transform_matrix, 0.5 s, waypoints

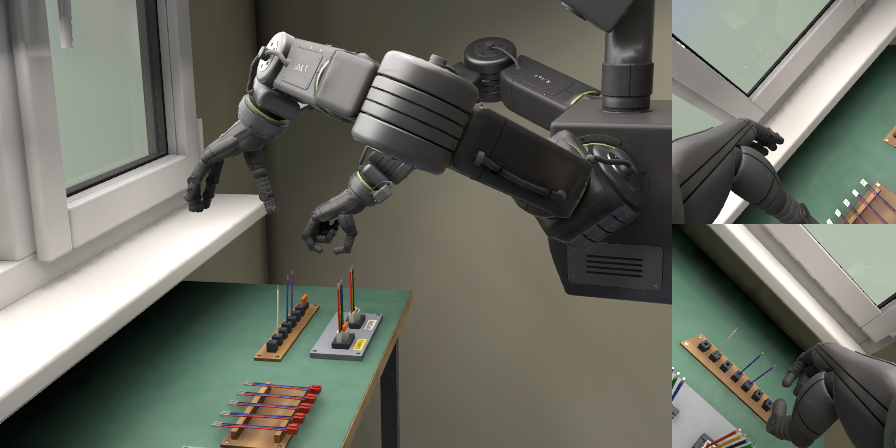R 528 -79 131, 11 3 -99, 97 23 11, 7, tips 14 25 90, 15 54 92, 5 36 62, -9 35 55, -18 32 50. L 509 254 293, 0 0 -100, -100 0 0, 81, tips 13 10 103, 18 -89 104, 3 -90 105, -11 -90 102, -24 -88 86. Base. Camera -51 1232 546, 38 -89 -24, -92 -39 -3
right matrix: -0.234 0.966 0.105 0.528 0.972 0.233 0.025 -0.079 0.000 0.108 -0.994 0.131; gripper: 0.007; thumb: 0.014 0.025 0.090; index: 0.015 0.054 0.092; middle: 0.005 0.036 0.062; ring: -0.009 0.035 0.055; little: -0.018 0.032 0.050
left matrix: 0.001 -1.000 -0.003 0.509 -1.000 -0.001 -0.001 0.254 0.001 0.003 -1.000 0.293; gripper: 0.081; thumb: 0.013 0.010 0.103; index: 0.018 -0.089 0.104; middle: 0.003 -0.090 0.105; ring: -0.011 -0.090 0.102; little: -0.024 -0.088 0.086
base: 0.000 0.000 0.000

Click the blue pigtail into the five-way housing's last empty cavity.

right matrix: -0.695 0.711 0.107 0.580 0.719 0.691 0.083 -0.026 -0.014 0.134 -0.991 0.110; gripper: 0.008; ring: -0.009 0.034 0.055
left matrix: 0.001 -1.000 -0.002 0.509 -1.000 -0.001 0.000 0.254 0.000 0.002 -1.000 0.293
